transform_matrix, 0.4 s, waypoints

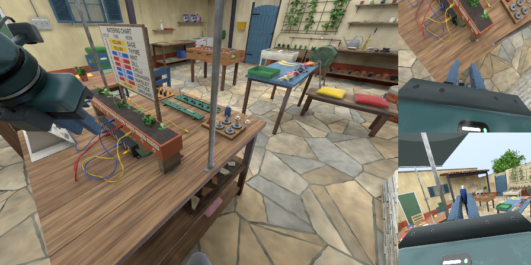R 409 -240 862, 94 11 31, 12 -99 0, 13. L 371 221 409, 50 0 -86, 0 -100 0, 25. Base. Head 0 35. Camera 117 0 577, 82 0 -58, 0 -100 0
right matrix: -0.307 0.119 0.944 0.409 -0.038 -0.993 0.113 -0.240 0.951 -0.001 0.309 0.862; gripper: 0.013
left matrix: 0.864 -0.002 0.503 0.371 -0.004 -1.000 0.002 0.221 0.503 -0.004 -0.864 0.409; gripper: 0.025
base: 0.000 0.000 0.000
head: -0.002 0.618

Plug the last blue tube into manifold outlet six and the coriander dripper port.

right gripper: 0.000
left matrix: 0.864 -0.002 0.504 0.371 -0.004 -1.000 0.002 0.221 0.504 -0.004 -0.864 0.409
base: -0.042 0.059 -0.138
